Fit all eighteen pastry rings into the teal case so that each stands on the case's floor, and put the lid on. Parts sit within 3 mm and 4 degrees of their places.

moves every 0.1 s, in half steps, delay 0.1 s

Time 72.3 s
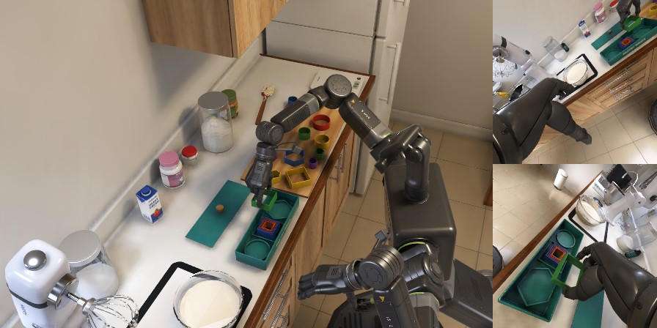C544 R496808526500600500458501409041t516509625i515585625m506545563r490542556l478541551e558753602 L533763410500600500591500458096t515512623i521394624m504394625r487393622l472396602e579778364

R512528440e462530480
R506526471e470540496
R503516492e487524503
R503508500
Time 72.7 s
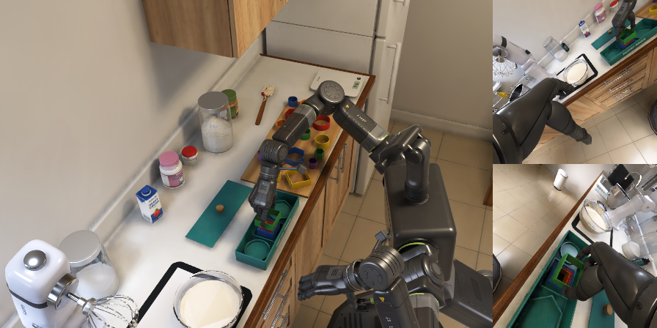C544 R498813515500600500458500409041t516509625i515585625m506545563r490542556l478541551e553758599 L533763410500600500591500457096t515512623i521394624m504394625r487393622l472396602e579778364

hold
hold
hold
hold
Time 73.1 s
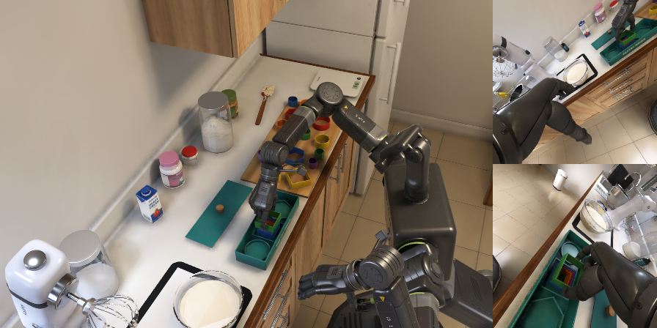C544 R498814515500600500458500409041t516509625i515585625m506545563r490542556l478541551e553758599 L533763410500600500591500457096t515512623i521394624m504394625r487393622l472396602e579778364

hold
hold
R503498503
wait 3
R501500504500502500500
R502504506500504500500
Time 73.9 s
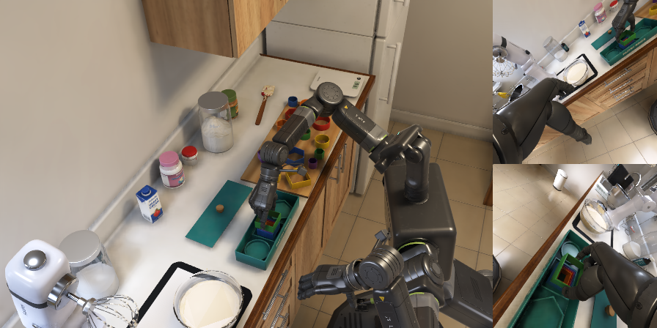C544 R498814515500600500457500410041t516509625i515585625m506545563r490542556l478541551e553759600 L533763410500600500591500457096t515512623i521394624m504394625r487393622l472396602e579778364

R504506505
R503508503
R501510502
R501512502
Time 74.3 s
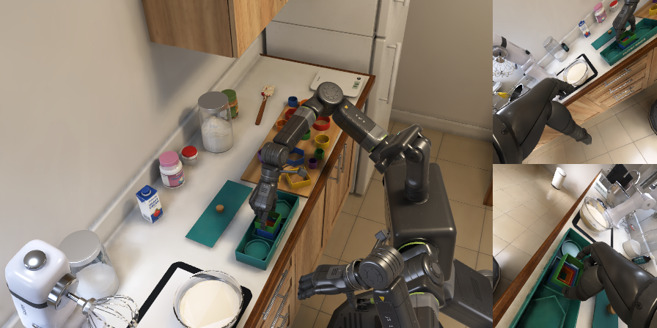C544 R498816515500600500457500410041t516509625i515585625m506545563r490542556l478541551e553759600 L533763410500600500591500457096t515512623i521394624m504394625r487393622l472396602e579778364

R501510502
R503510503
R504510502
R501510502
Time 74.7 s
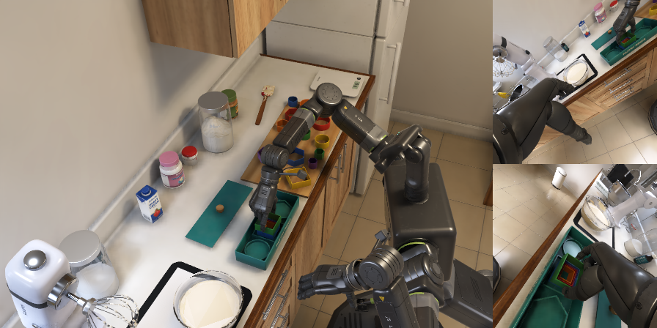C544 R498819515500600500457500410041t516509625i515585625m506545563r490542556l478541551e552760600 L533763410500600500591500458096t515512623i521394624m504394625r487393622l472396602e579778364

R501510502
R501510502500498500500
R504510502
R501510502
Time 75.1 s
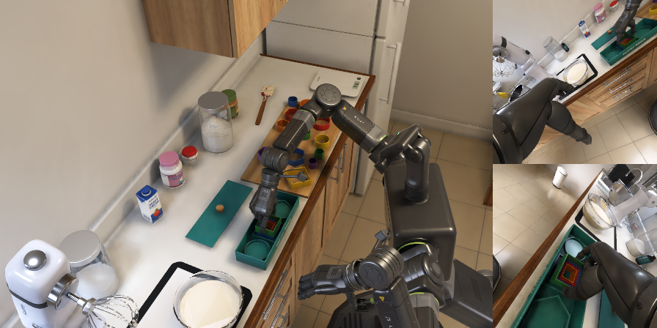C544 R498821515500600500457500410041t516509625i515585625m506545563r490542556l478541551e552761600 L533763410500600500591500458096t515512623i521394624m504394625r487393622l472396602e579778364

R501510502
R501510502
R503510503
R503510503
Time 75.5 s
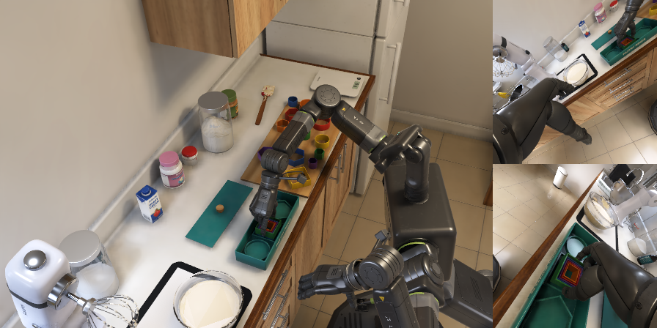C544 R498823515500600500457500410041t516509625i515585625m506545563r490542556l478541551e551762600 L533763410500600500591500458096t515512623i521394624m504394625r487393622l472396602e579778364

R501508502
hold
hold
hold
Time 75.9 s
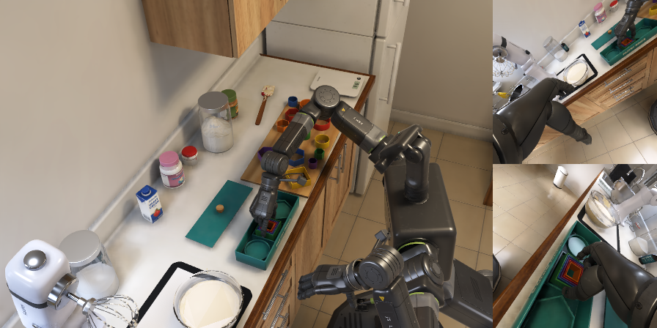C544 R498825515500600500457500410041t516509625i515585625m506545563r490542556l478541551e551762600 L533763410500600500591500458096t515512623i521394624m504394625r487393622l472396602e579778364

Rt500508500i500493500
Rt499500500i500499500
Rt500499500i500501500
Rt500498500i500502500
Rt500498500i500502500
Rt500497500i500503500
Rt500492500i500508500m500499504r500500503l500500502
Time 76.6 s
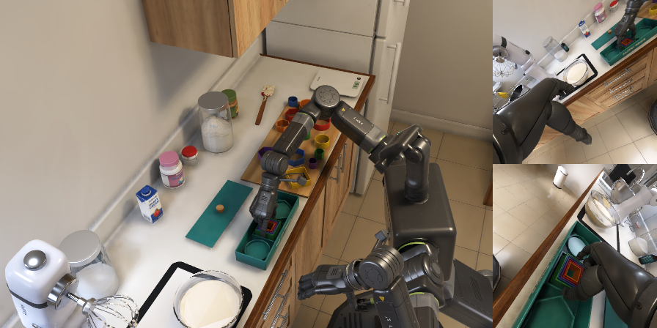C544 R498825515500600500457500410046t516506625i515588625m506545563r490542556l478541551e551762600 L533763410500600500591500458096t515512623i521394624m504394625r487393622l472396602e579778364

Rt500490500i500509500m500499506r500499504l500499503
Rm500500506r501497505l501498506
Rt499496500m500500506r500499506
R503496503m500499505l500500503
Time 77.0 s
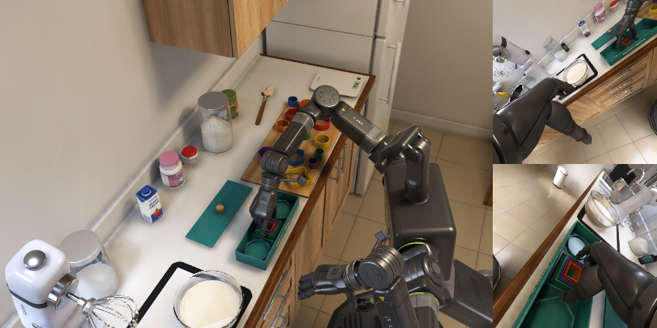C544 R498825515500600500457500410060t515496625i515597625m506544570r490540562l479539556e551762600 L533763410500600500591500457096t515512623i521394624m504394625r487393622l472396602e579778364

R503490503m500499504r500501503l500500502
R503472503r500500502l500500502
R501448502m500500501
R506432510500504500500r500500501
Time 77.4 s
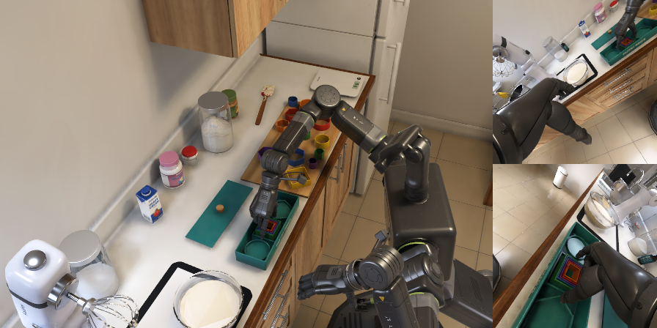C544 R498821516500600500457500410059t515496625i515597625m506543574r490540565l478540559e552760600 L533763410500600500591500458096t515512623i521394624m504394625r487393622l472396602e579778364

R515426527500510500500
R530440556500522500500
R547460589500536500500
R558480614500548500500e609486578
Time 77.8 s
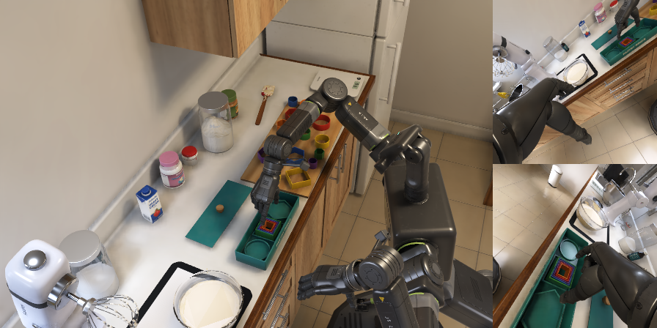C544 R501808523500600500448500415059t515496625i515597625m506543574r490540566l478540559e564754608 L533763410500600500591500458096t515512623i521394624m504394625r487393622l472396602e579778364

R564492624500554500500e619504580
R567498627500556500500e620526576
R568502629502556499500e622546572
R564508624502554499500e613566564
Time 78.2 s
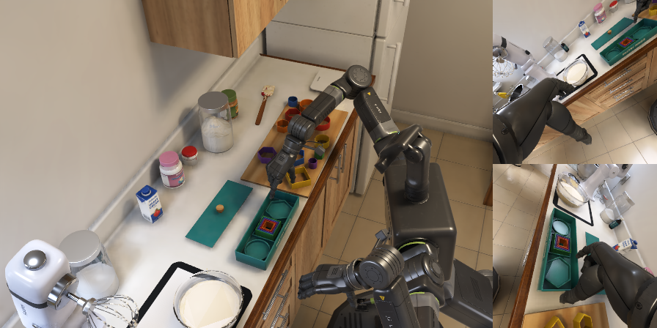C544 R515807548499600499420499440059t515496625i515597625m506543574r490540566l478540559e589759624 L533763410500600500591500457096t515512623i521394624m504394625r487393622l472396602e579778364

R559520618502550499500e601584553
R548528599502542499500e579588540
R533534566503528497500
R516528537503516497500
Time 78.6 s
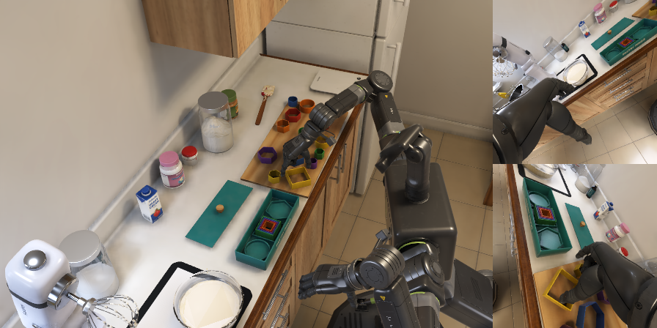C544 R526811570499600499405499469059t515496625i515597625m506543574r490540566l478540559e606776633 L534763410500600500591500458096t515512623i521394624m504394625r487393622l472396602e579778364

R505520515
R501510504
hold
hold
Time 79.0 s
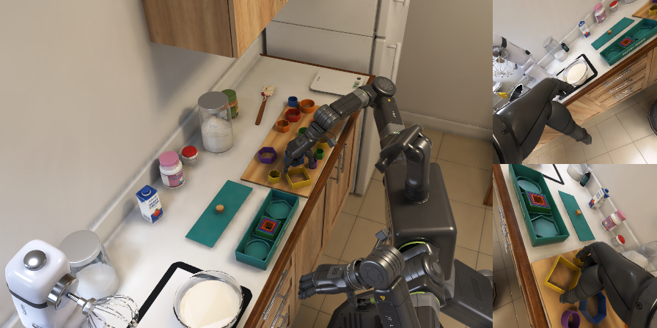C544 R527815573500600500404500474059t515496625i515597625m506543574r490540566l478540559e607779633 L533763410500600500591500458096t515512623i521394624m504394625r487393622l472396602e579778364

hold
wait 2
R496500498
hold
hold
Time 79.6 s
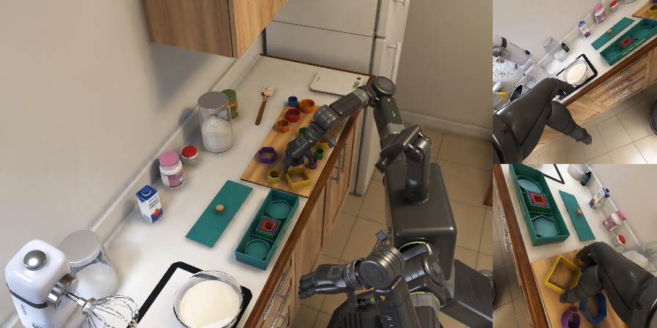C544 R527815573500600500404500474059t515496625i515597625m506543574r490540566l478540559e607778633 L533763410500600500591500457096t515512623i521394624m504394625r487393622l472396602e579778364

hold
R500506500
R500514500
R500522500
R500528500
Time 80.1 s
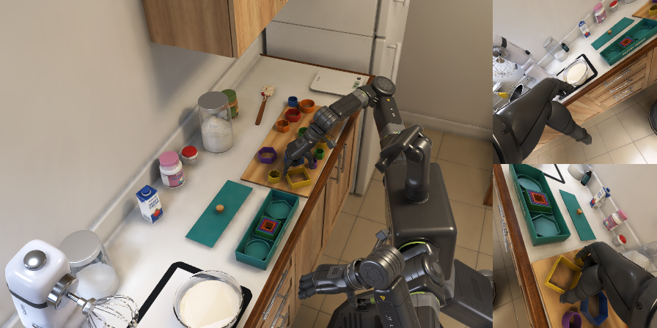C544 R527817573500600500404500474059t515496625i515597625m506543574r490540566l478540559e607779633 L533763410500600500591500457096t515512623i521394624m504394625r487393622l472396602e579778364

R500528500
R500526500
R500518500
R500512500
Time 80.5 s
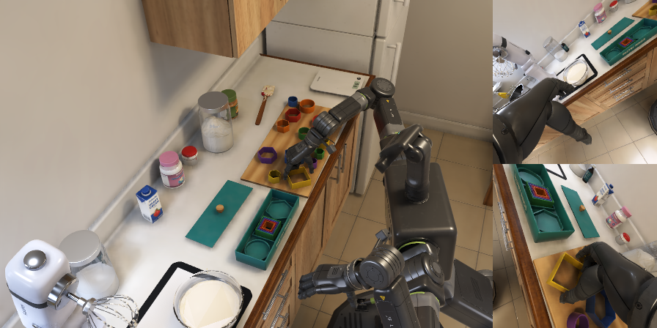C544 R527823572500600500404500474059t515496625i515597625m506543574r490540566l478540559e607781634 L533763410500600500591500458096t515512623i521394624m504394625r487393622l472396602e579778364

hold
hold
hold
Rt500504500i500494500
Rt500510500i500489500
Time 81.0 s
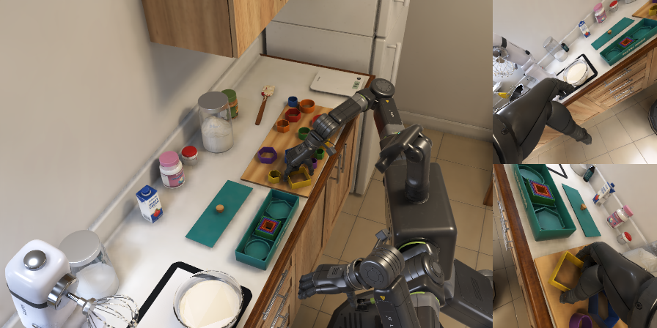C544 R527824572500600500404500474055t515498625i515594626m506543574r490540566l478540559e607781634 L533763410500600500591500458096t515512623i521394624m504394625r487393622l472396602e579778364

Rt500510500i500489500
Rt500509500i500496500
Rt501500500i500498500
Rt500505500i500492500m500500498r500500498l501500499
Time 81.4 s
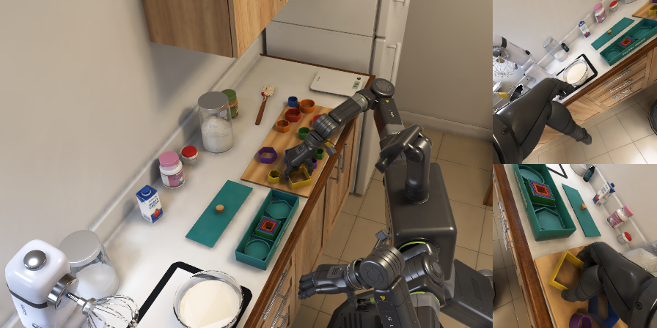C544 R527824572500600500404500474048t515504625i515590625m506543574r490540566l478540559e607781634 L533763410500600500591500458096t515512623i521394624m504394625r487393622l472396602e579778364

Rt501511500i501485500m500500497r500500497l501500497
Rt500514500i501485500m500500497
R498496501t500516500i501484500m500500497r500500497
R500490500m500500497r500500497l500500498
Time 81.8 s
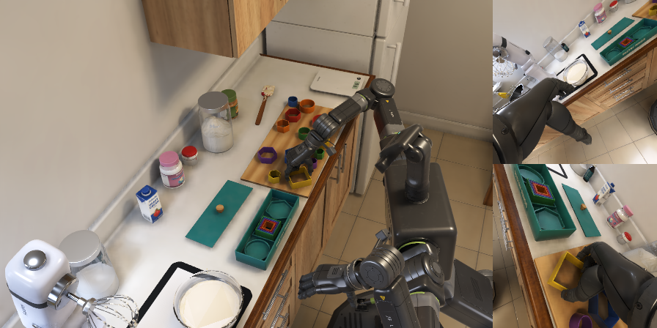C544 R527824573500600500404500474047t515503624i515587625m506543570r490540563l479540556e607781634 L533763410500600500591500458096t515512623i521394624m504394625r487393622l472396602e579778364

R500472500m500500497l500500498
R500450500t501516500i501485499m500500497r500500497l500501498
R495434494500496500500
R490432482500492500500m500500497r500501497l500501498
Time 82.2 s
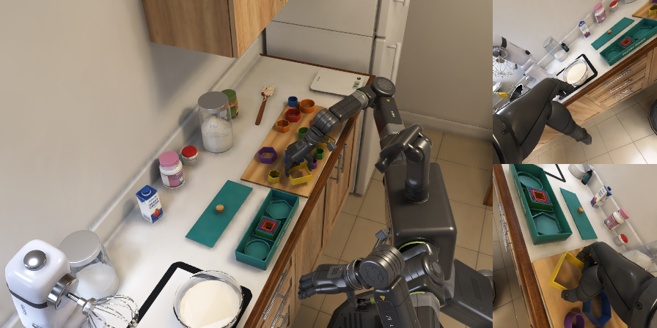C544 R527815572500600500404500473047t515503624i515587625m506544567r490540559l479540554e606777633 L534763410500600500591500458096t515512623i521394624m504394625r487393622l472396602e579778364

R478444459500482500500e463440482
R465466432500472500500
R454486413500462500500m500501498r500501498l500501498
R448494402498458501500
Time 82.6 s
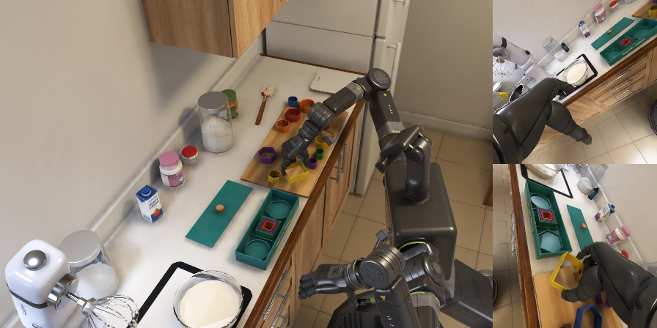C544 R520807560500600501410501455047t515503624i515587625m506544564r490541557l478541552e596763627 L534763410500600500591500458096t515512623i521394624m504394625r487393622l472396602e579778364

R446498397498454501500
R447500395498454501500m500501499r499502499
R448500397498454501500e398480440
R446500397497454500500e396496437
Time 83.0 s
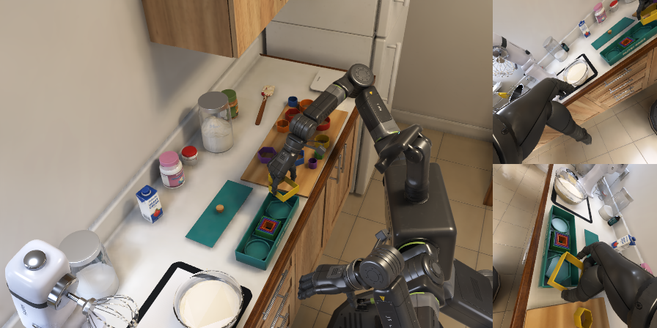C544 R509807538500600501430501429048t515503624i515587625m506545563r490543555l478542551e576753615 L533763410500600500591500458096t515512623i521394624m504394625r487393622l472396602e579778364

R448506402497456500500e400508436
R452512407498458501500e407516435
R462520425498466501500
R475528450498478501500
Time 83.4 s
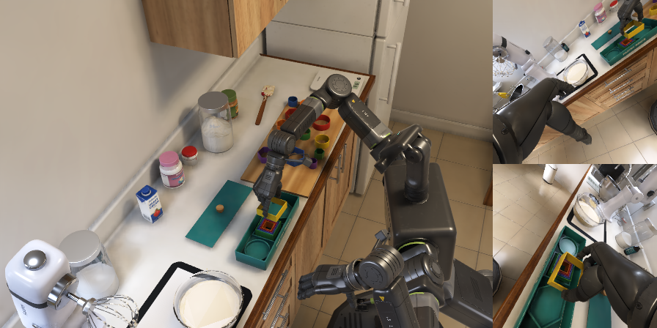C544 R499809518501600501453501412048t515503624i515587625m506545563r490543555l478542551e556755602 L533763410500600500591500458096t515512623i521394624m504394625r487393622l472396602e579778364

R488526476498488501500
R496516493
R501508502
hold
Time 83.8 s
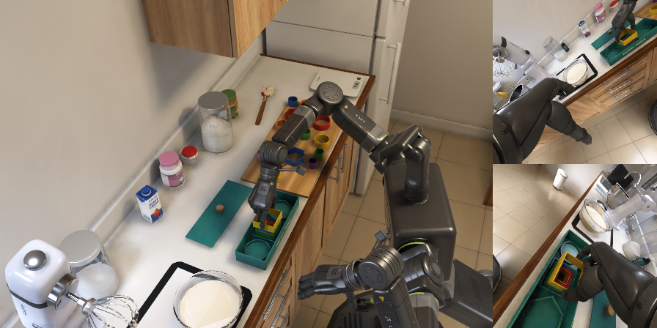C544 R497813515500600500458500409048t515503624i515587625m506545563r490543555l478542551e553758599 L533763410500600500591500457096t515512623i521394624m504394625r487393622l472396602e579778364

hold
hold
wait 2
R504496502
hold
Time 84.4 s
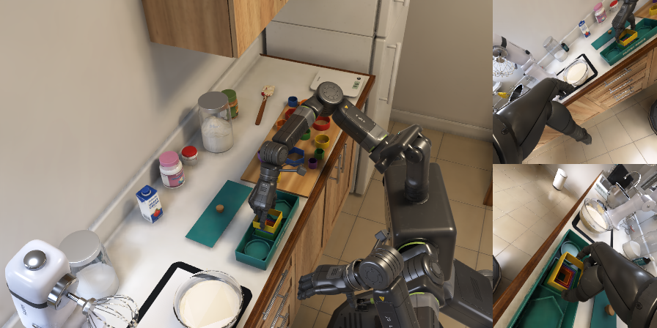C544 R497814515500600500458500409048t515503624i515587625m506545563r490543555l478542551e553758599 L533763410500600500591500458096t515512623i521394624m504394625r487393622l472396602e579778364

hold
hold
R501500502
R500504500
R500508500500502500500
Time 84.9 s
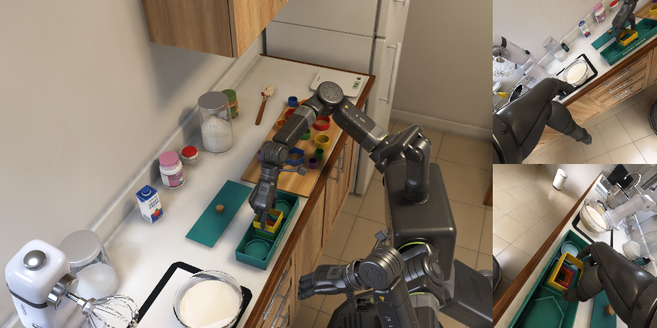C544 R498814515500600500458500409048t515503624i515587625m506545563r490543555l478542551e553758599 L533763410500600500591500458096t515512623i521394624m504394625r487393622l472396602e579778364

R501508502
R503510500
R503510503
R501510502
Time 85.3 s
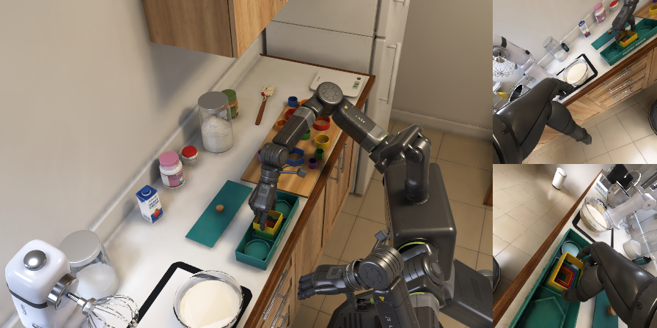C544 R498816515500600500457500410048t515503624i515587625m506545563r490543555l478542551e552758599 L533763410500600500591500458096t515512623i521394624m504394625r487393622l472396602e579778364

R501510502
R503510500
R504510502
R503510503
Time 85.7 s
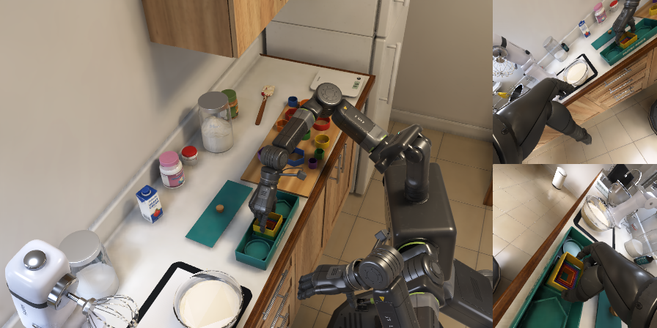C544 R498818515500600500457500410048t515503624i515587625m506545563r490543555l478542551e552759599 L533763410500600500591500457096t515512623i521394624m504394625r487393622l472396602e579778364

R503510503501498502500
R501510502
R501510502
R501510502
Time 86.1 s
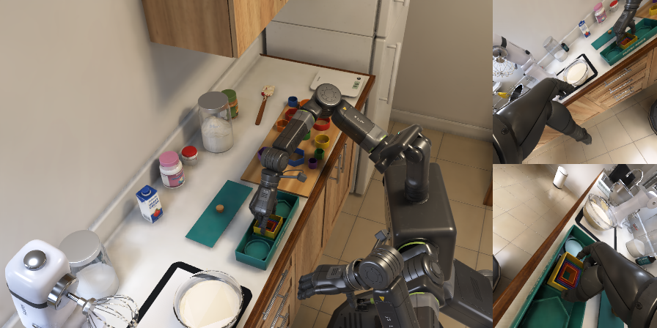C544 R498821515500600501458501409048t515503624i515587625m506545563r490543555l478542551e551760599 L533763410500600500591500457096t515512623i521394624m504394625r487393622l472396602e579778364

R503510503
R503510503
R501510502
R501508502
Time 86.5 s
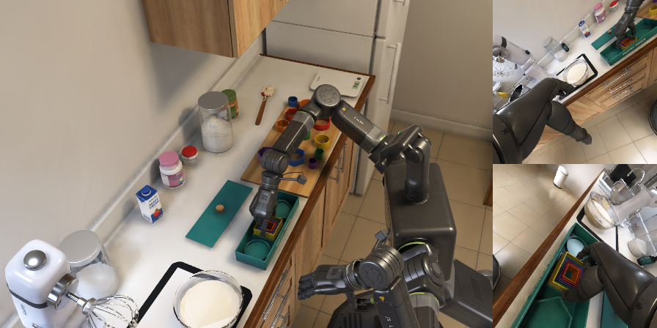C544 R498823515500600501458501409048t515503624i515587625m506545563r490543555l478542551e551761599 L533763410500600500591500458096t515512623i521394624m504394625r487393622l472396602e579778364

R503504500
hold
R501498502
hold
